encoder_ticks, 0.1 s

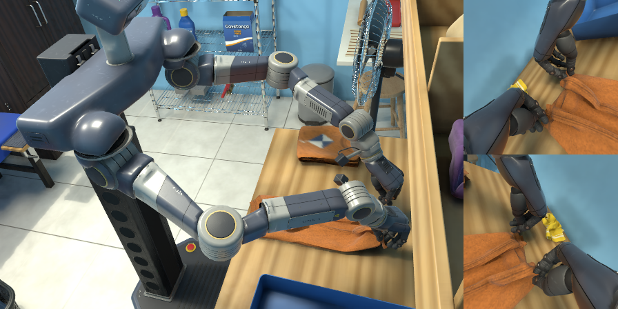R joints 13 75 -81 42 80 -48 -10, 694 -53 62, -1 0 -100, 80 60 -1, 0, tips 17 40 125, 22 55 126, 8 52 127, -13 47 122, -28 48 109. L joints 17 80 -95 50 82 -43 6, 686 71 60, -1 0 -100, -87 49 1, 0, tips 12 -70 114, 21 -47 123, 4 -40 121, -12 -47 122, -28 -48 109. Torso joints 556. Base. Camera 605 -729 922, -30 70 -65, 95 30 -12
2195,2901,1122,2526,2958,1499,1930,0,17,40,125,22,55,126,8,52,127,-13,47,122,-28,48,109,2246,2953,967,2613,2976,1560,2115,0,12,-70,114,21,-47,123,4,-40,121,-12,-47,122,-28,-48,109,556,0,0,2048

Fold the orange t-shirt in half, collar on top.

2199,2906,1123,2538,2955,1491,1938,0,20,79,102,19,32,115,5,38,119,-13,48,122,-28,48,109,2250,2960,971,2624,2975,1552,2121,0,15,-43,125,21,-54,125,4,-50,125,-12,-51,122,-28,-52,109,556,0,0,2048
